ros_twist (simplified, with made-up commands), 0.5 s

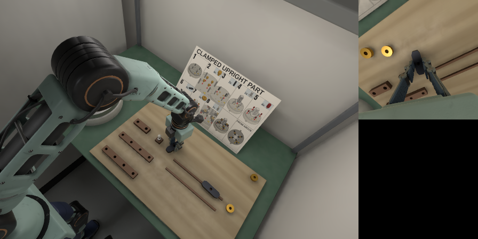R 549 -101 37, 0 0 -100, -24 -97 0, 26. Base. Camera 203 -291 821, 48 27 -83, 64 -76 12

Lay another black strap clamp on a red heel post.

twist: {linear: {x: 0.000, y: 0.000, z: 0.017}, angular: {x: 0.00, y: 0.00, z: 0.00}}
gripper: {position: 0.001}
cmd_vel: {linear: {x: 0.000, y: 0.000}, angular: {z: 0.000}}
